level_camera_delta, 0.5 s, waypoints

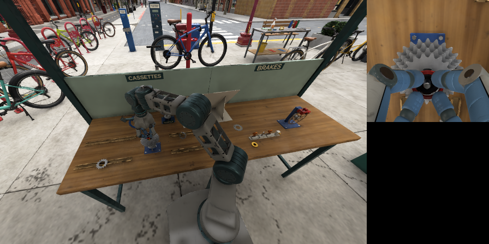R -210 566 465, 0 100 0, 56 0 83, 22, tips 0 -20 158, 20 0 158, 0 21 158, -21 0 158. Base. Head -12 45. Camera 719, 0 71 71, 100 0 0

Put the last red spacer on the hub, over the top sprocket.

R500504500500500500485t500508496i489500494m500489494r512500494 B500500500
